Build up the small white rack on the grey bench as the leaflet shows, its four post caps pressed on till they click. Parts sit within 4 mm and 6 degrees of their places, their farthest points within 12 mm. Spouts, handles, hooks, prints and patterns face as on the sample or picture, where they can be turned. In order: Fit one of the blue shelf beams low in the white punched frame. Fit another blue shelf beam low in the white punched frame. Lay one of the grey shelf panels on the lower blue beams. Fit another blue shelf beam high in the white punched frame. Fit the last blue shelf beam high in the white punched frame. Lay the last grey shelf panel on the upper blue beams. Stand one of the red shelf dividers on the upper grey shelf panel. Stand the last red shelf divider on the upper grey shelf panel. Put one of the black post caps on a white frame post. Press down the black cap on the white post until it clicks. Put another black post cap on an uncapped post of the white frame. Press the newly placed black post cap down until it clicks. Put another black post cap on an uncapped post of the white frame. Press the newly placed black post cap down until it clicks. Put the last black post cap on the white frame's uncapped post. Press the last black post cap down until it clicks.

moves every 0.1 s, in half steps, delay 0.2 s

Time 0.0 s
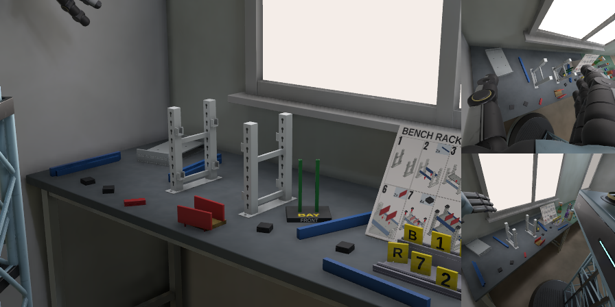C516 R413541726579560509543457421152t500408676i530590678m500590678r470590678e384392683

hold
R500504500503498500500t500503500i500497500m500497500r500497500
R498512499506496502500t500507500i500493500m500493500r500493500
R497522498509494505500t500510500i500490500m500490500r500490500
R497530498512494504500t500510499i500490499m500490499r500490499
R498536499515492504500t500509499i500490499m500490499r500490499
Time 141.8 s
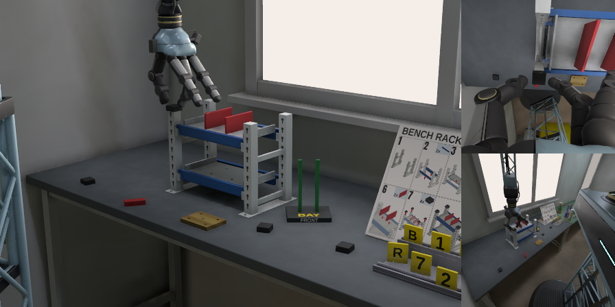C516 R467594694500600502573501431040t500467676i530624658m500530678r470624657e437414678

R479504521i500503497
R490510510i500505496
R498514503i500503497
R500516500i500504496
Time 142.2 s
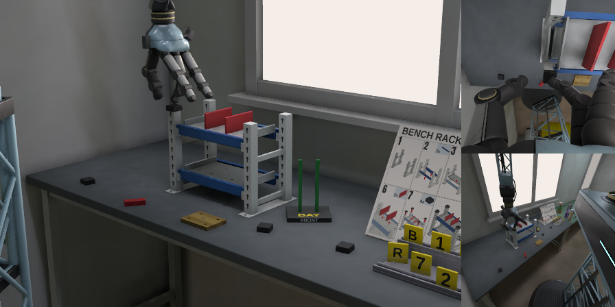C516 R462593699500600502573501431040t500467676i530621661m500530678r470625657e432413681

R499518502i500501499m500501501
R499522502i500501499m500502502
R498526503
R498530503m500503504
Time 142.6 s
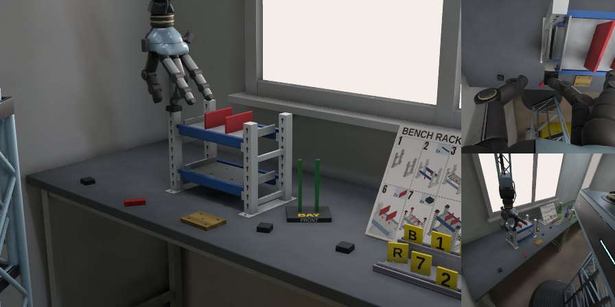C516 R462595699501600501572500431038t500467676i530624657m500529676r470625657e432415682

Rm500504505
R495528504m500505507
Rm500506507
Rm500507508
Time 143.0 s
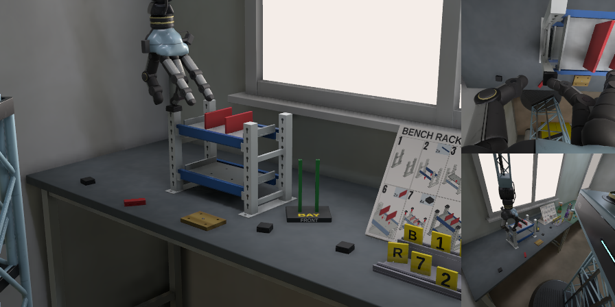C516 R462596699502600500572499431037t500467676i530625657m500528674r470625657e431416684

R496528505m500508508
R496520505m500508508
R498510503m500509508
R499502502
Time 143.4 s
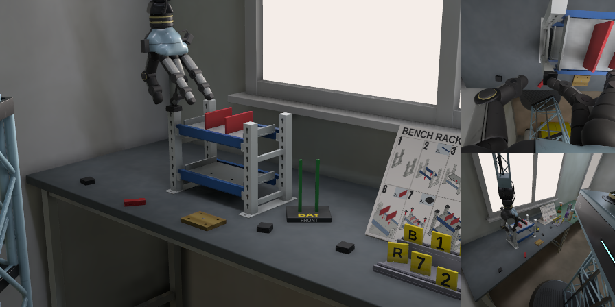C516 R462595699502600500572498431037t500467676i530625657m500528675r470625657e429416684

R499494502m500509505
R500482500m500509503
R500472497503498502500m500507501
R489468501503492502500m500497497
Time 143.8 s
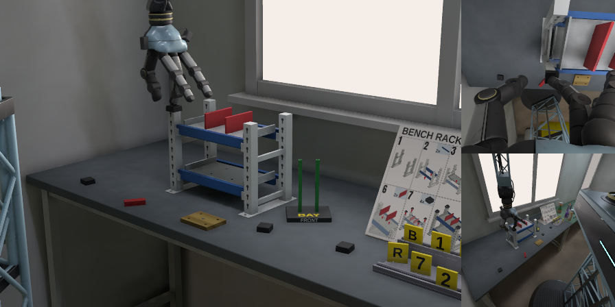C516 R461593700501600500573499431041t500467676i530625657m500531682r470625657e429414683

R475472506503484502500m500494495
R453484512504470501500
R435496516507458500500m500498498
R423500519512452497500m500499499
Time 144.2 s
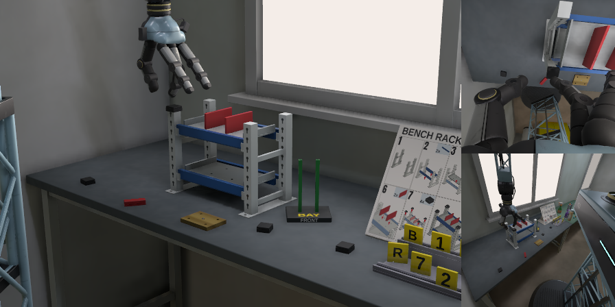C516 R459587700500600502577502436043t500467676i530625657m500533680r470625657e429408679

R417504519520450493500
R422508516528452486500
R432512513532456482500e589530447
R436520511533460480500e579552470
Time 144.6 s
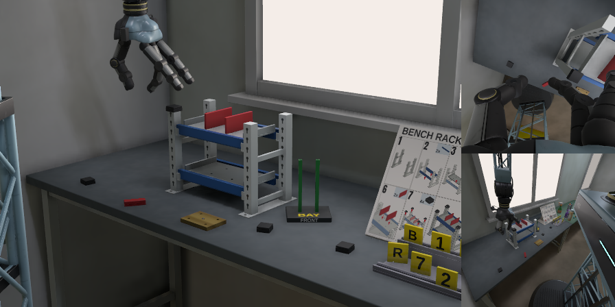C516 R443587704500599511594503466040t500467676i530625657m500531678r470625657e434405673

R439532511533462477500e566574496
R444542507532464474500e553594520
R446558504527464475500e531610544
R446572504521464476500e510626563
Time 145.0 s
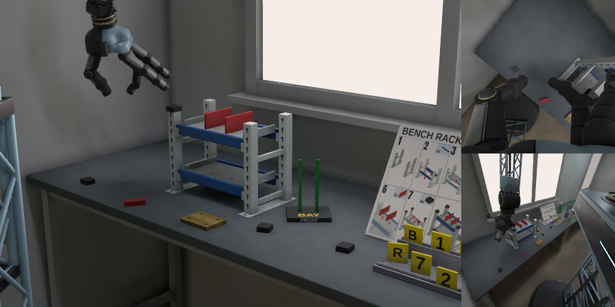C516 R429591707509593534600492497040t500467676i530625657m500530678r470625657e449415668

R448588505513462480500e493626568
R451602505504460485500e479618567
R451606505491458495500
R454602507480456507500
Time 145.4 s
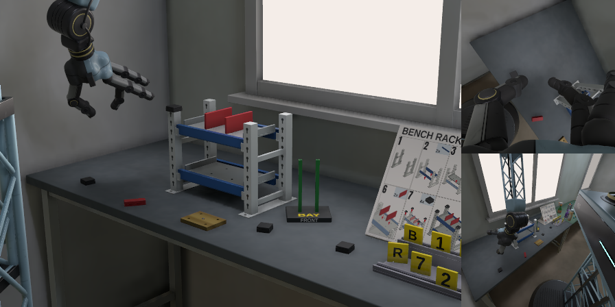C516 R418606709512585551594473523040t500467676i530625657m500530678r470625657e451439680

R463594509472460516500
R477586507469470524500
R491570505472480524500
R502550501477490520500
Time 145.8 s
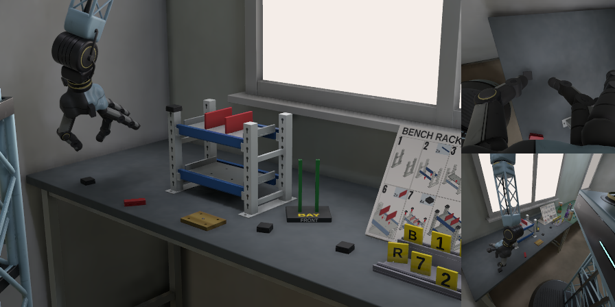C516 R408628710494591542582481553040t500467676i530625657m500530678r470625657e447455689

R506530499485496513500
R503512500
hold
hold
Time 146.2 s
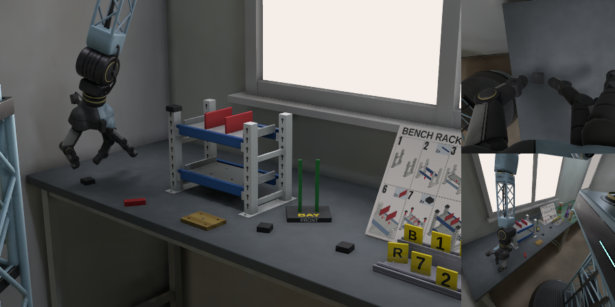C516 R407640710478594525578502563040t500467676i530625657m500530678r470624657e454464684

hold
hold
R500512500
R497526500502500501500
R497530500
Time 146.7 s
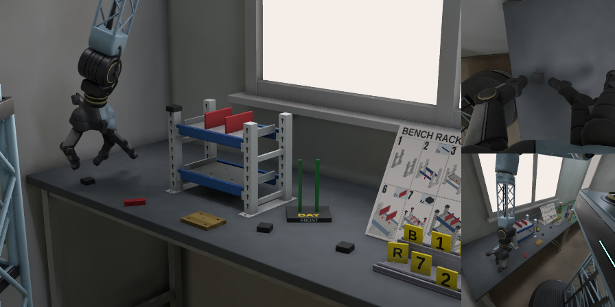C516 R407640711477594524578503563040t500467676i530625657m500530678r470625657e454464684

R500528500
R500526500501500498500
R500526500t500502500m500499500
R502524501t500505500m500495500
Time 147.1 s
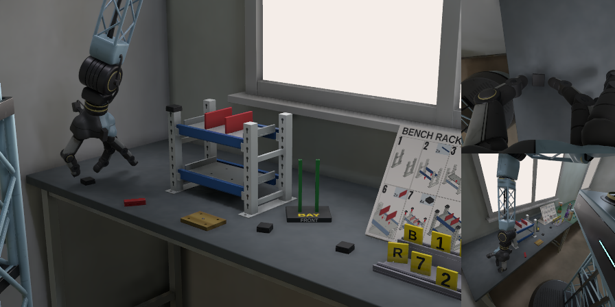C516 R406646711476594525578503563040t500467676i530625657m500530678r470625657e456470684

R500520500
R500510500t500505500m500495500
R498506499t500504500
Rt500501500m500499500
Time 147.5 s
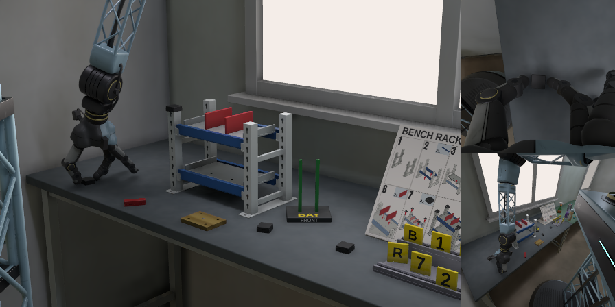C516 R406651711477594525578502563034t500470676i530625657m500527678r470625657e455475684

Rt500511496i500496503m500484495r500497503
Rt500520492i500493506m500470488r500493506
R502504501t500525490i500492506m500466484r500493506
R503496500t500519494i500492506m500477491r500492506
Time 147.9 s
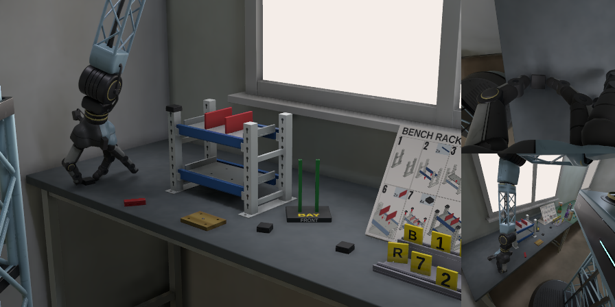C516 R406651711477594525578502563028t500473676i530624658m500524677r470624657e455475684

R502488501t500516495i500492506m500480493r500492506
R500482500i500492505r500492506
R498482499t500510498i500492505m500486496r500492505
R500480500t500506499i500492505m500494499r500492505
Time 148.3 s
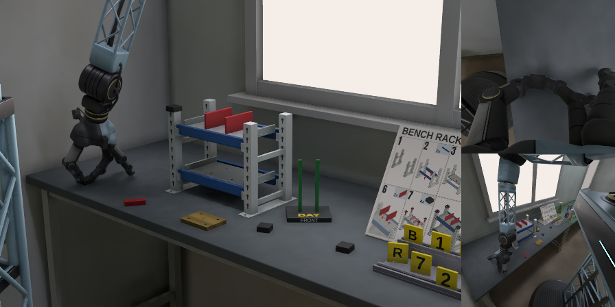C516 R406649711477594525578502563011t500481673i530614665m500515674r470614665e455474684

R500482500t500500501i500492505m500503502r500492505
R500490500t500498501m500506502r500495503
Rt500501500i500500501m500502501r500500499
Rt500498500i500504498m500503501r500504497
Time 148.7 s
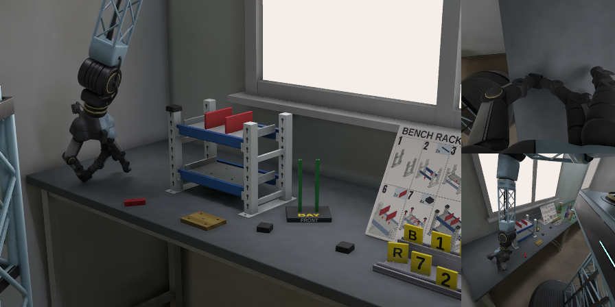C516 R406646711477594525578502563011t500480675i530604671m500514675r470605672e455470684

Rt500495501i500516489m500506502r500516489
Ri500516489r500516489
Rt500497501i500515489m500504501r500515489
R500498500495498496500t500495500i500510492m500505500r500510492
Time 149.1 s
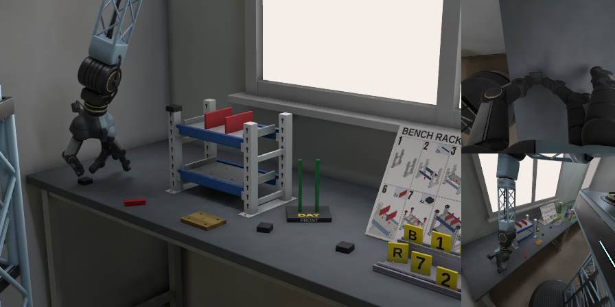C516 R406645711477594525578502563017t500478675i530608670m500519677r470608669e455470684

R497496500490496493500t500493500m500507500
R492496504487492487500t500492500m500508500
R492496504484492485500m500505500
R492494504482492484500
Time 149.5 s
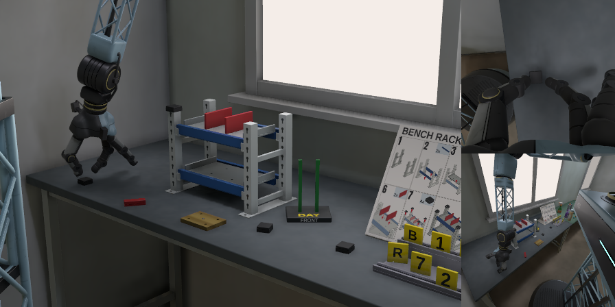C516 R406645711479595522577502564030t500473676i530624658m500525678r470624657e450467688

R493494502482490484500
R495494504482490484500
R493494502484490485500
R493496502485492486500
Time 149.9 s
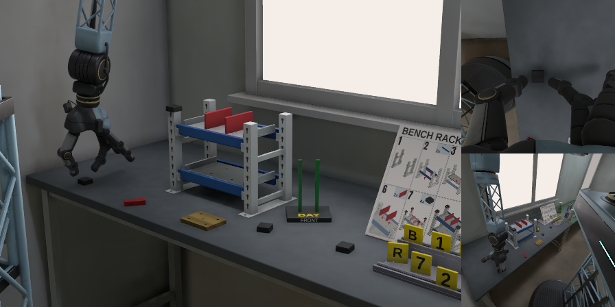C516 R405644711488599510573502569040t500467676i530625657m500530678r470625657e428461701

R495496504489494489500
hold
hold
hold
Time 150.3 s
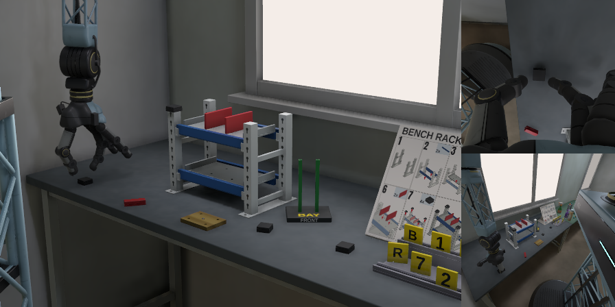C516 R404643711497600499569503572040t500467676i530625657m500530678r470625657e408458709

hold
hold
R501512498500500497500
R503524500500502497500
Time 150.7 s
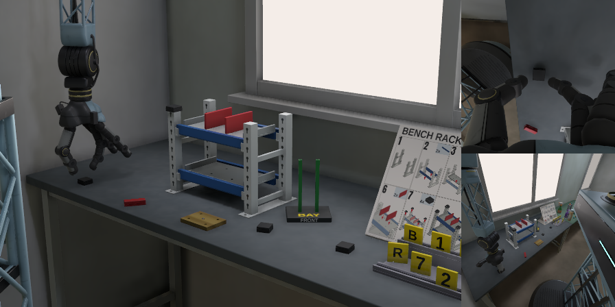C516 R404643711498600498569503573040t500467676i530625657m500530678r470625657e406458710

R502528501
R502526501t500502500m500498500
R500524500t500505500m500495500
R500520500
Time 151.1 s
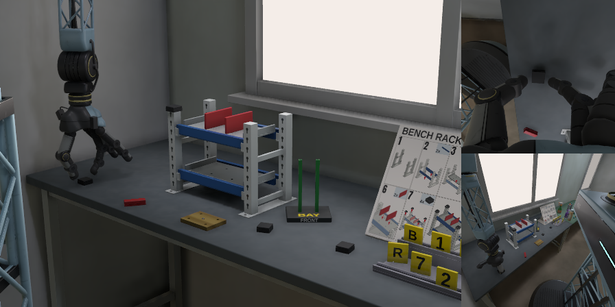C516 R405647711499600498569502572040t500467676i530625657m500530678r470625657e405462711

R498512499t500505500m500495500
Rt500502499m500497499
Rt500511497i500495504m500483495r500495504
Rt500519493i500493506m500470488r500493506
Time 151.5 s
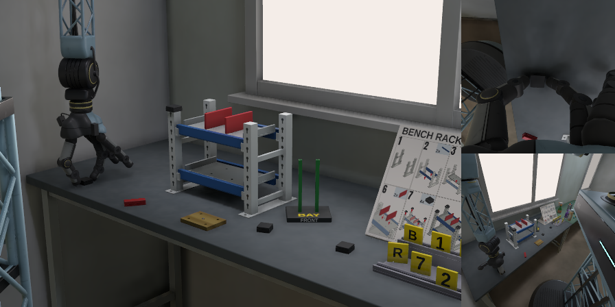C516 R405651712499600498569502572031t500472676i530625657m500526678r470625657e405466711

Rt500520493i500493506m500472488r500493506
Rt500517494i500492506m500476491r500492506
R502494501t500515495i500492506m500479492r500492506
R502486501t500514495i500492506m500481493r500492506
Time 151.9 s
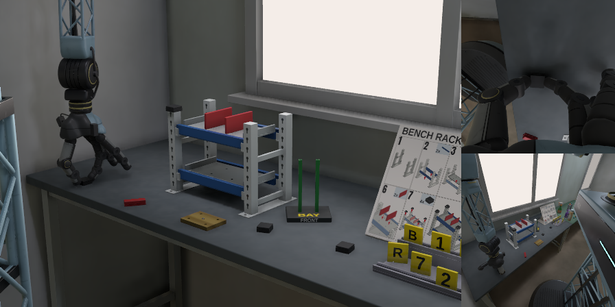C516 R404651711499600498569502572023t500474675i530619662m500521676r470619662e405466711

R500480500t500513496i500492505m500483494r500492505
R498478499t500511497i500492505m500484495r500492505
R500478500i500493504m500485495r500492505
R500482500t500510497i500493504m500486495r500492505
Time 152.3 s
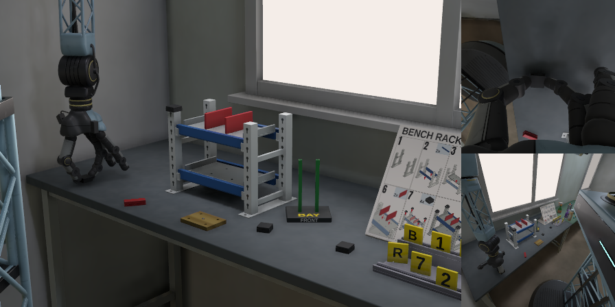C516 R405649711499600498569502572023t500474675i530609669m500521677r470609669e405464711

Rt500509497m500487495r500494503
R500498500t500508498i500496502m500489496r500497501
Rt500507498i500497501r500499500
Ri500497501m500490497r500497501
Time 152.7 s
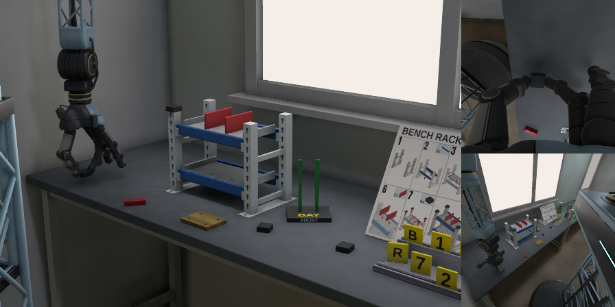C516 R405645711499600498569502572024t500474675i530601674m500522677r470600675e404460710

R501496498t500507498i500497501m500491497r500496501
R503482500i500497501
R510466500
R533450503t500506498
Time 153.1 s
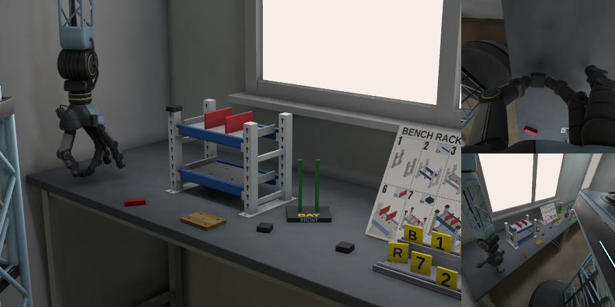C516 R405645711499600498569502572024t500474675i530597675m500522677r470596676e405460710

R560440504
R585434505
R596434506499498502500
R599434506
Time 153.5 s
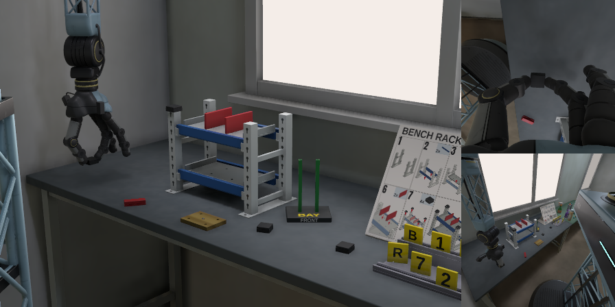C516 R411635712500600498569501572025t500474675i530595676m500522677r470594676e410450707

R599434506
R599434506
R601434507500498500500
R601434507
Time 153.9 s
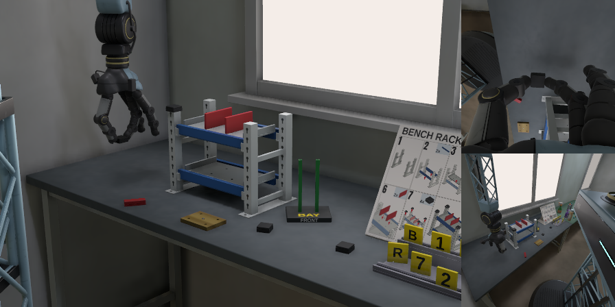C516 R432620713499600498569502573025t500474675i530594676m500522677r470594676e426437697

R601432507
R598430504
R598432504
R602438505e555474439
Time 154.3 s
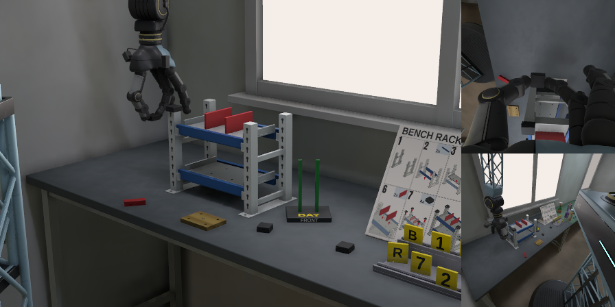C516 R454606715499600498568502573025t500474675i530594676m500522677r470594676e438427684

R605450505e555486442
R602468505e549504457
R588488507502500501500e539518472
R556510506e529528489
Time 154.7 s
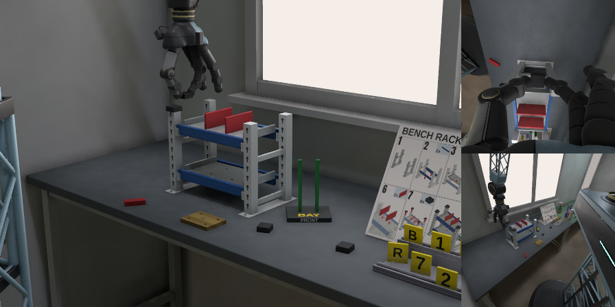C516 R476593716499600498568502573025t500474675i530594676m500522677r470594676e449421672

R524524501
R504520501
hold
hold
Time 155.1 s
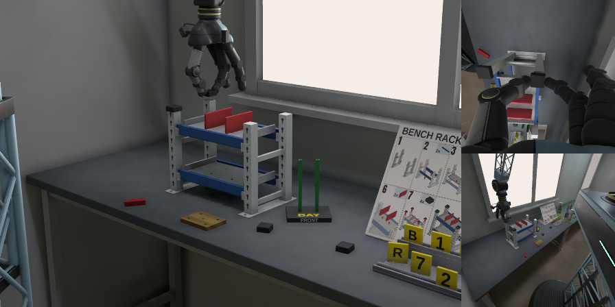C516 R489594717497600498568503573025t500474675i530594676m500522677r470595676e456426668

hold
hold
hold
R500504500500502500500
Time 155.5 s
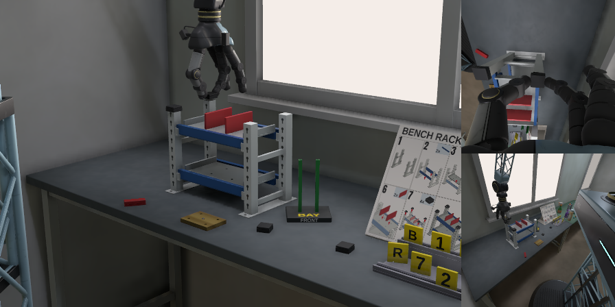C516 R489594717498600499568502573025t500474675i530594676m500522677r470595676e456426669

R499508502
R499510502
R499510502
R500512500
R500510500
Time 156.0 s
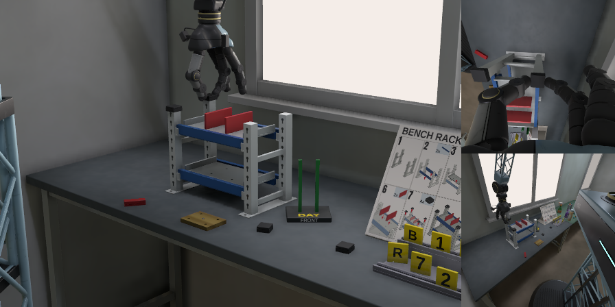C516 R489596717498600499569502573025t500474675i530594676m500522677r470595676e456427669

hold
R498500499
hold
hold
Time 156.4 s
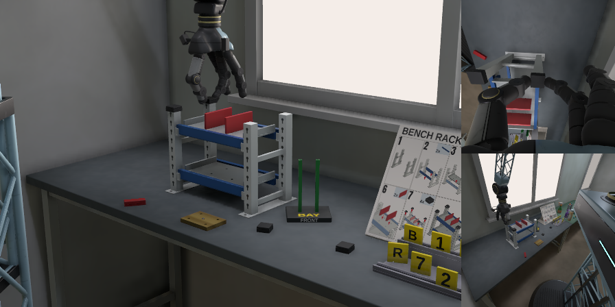C516 R489598717498600499569502573025t500474675i530594676m500522677r470595676e457429670

Rt500505499m500493498
Rt500502499m500497499
Rt500499500m500501500
hold
Rt500499500
Rt500499500m500501500
Rt500496500i500502499m500503500r500502499
Rt500494500i500511494m500506500r500511495
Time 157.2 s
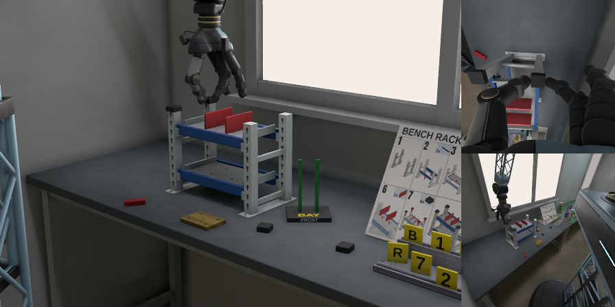C516 R489598717498600499569502573028t500473675i530594676m500524678r470595676e457429670

Rt500495500i500517491r500516491
Ri500517490r500520488
R500498500i500515490r500518488
R500488500i500513491r500513491
R500480500i500510492r500507494
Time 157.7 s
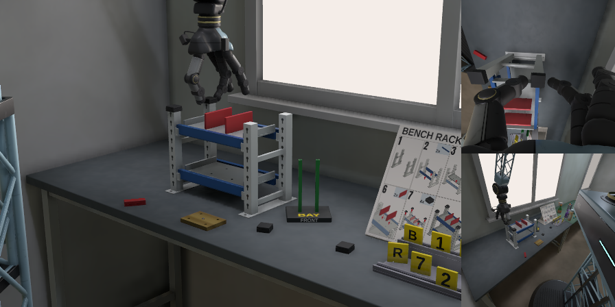C516 R489598717498600499569502573039t500467676i530610668m500530678r470610668e457429670

R496476495i500506495r500503497
R489480489r500502498
R479488479
R472496471
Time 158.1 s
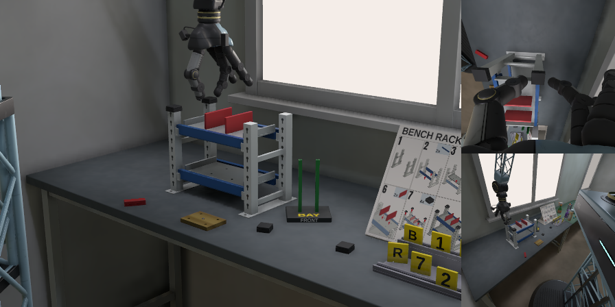C516 R489594717498600499569502573040t500467676i530623658m500530678r470621660e456426669

R477504477r500504496
R489508489
R497514498
R500516500r500503497
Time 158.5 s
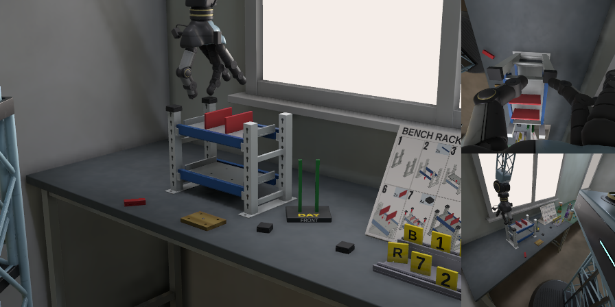C516 R484593712498600499569502573040t500467676i530624657m500530678r470622659e454422668

R500518500m500501501r500503497
R497522498
R497526498m500503503
R496530495m500504503r500503497
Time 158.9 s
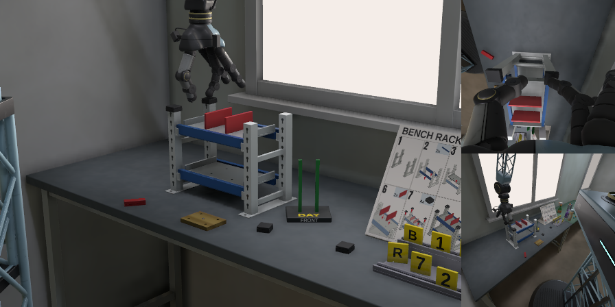C516 R484595712499600500569501573038t500467676i530624657m500528676r470621660e455423669

R495530494m500505504
Rm500507506
Rm500508507r500503497
Rm500509507
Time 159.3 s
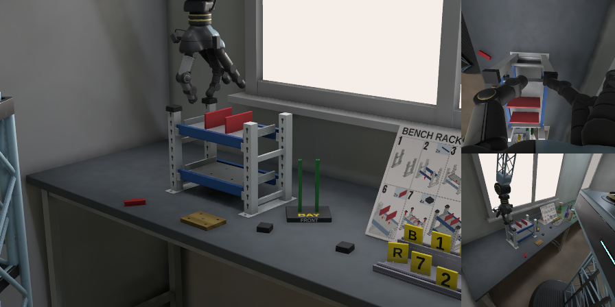C516 R484596712500600501569499573037t500467676i530624657m500527674r470620661e454424669

Rm500510507r500503497
R495534494m500511507r500503497
R495538494m500512508r500503497
Rr500503497
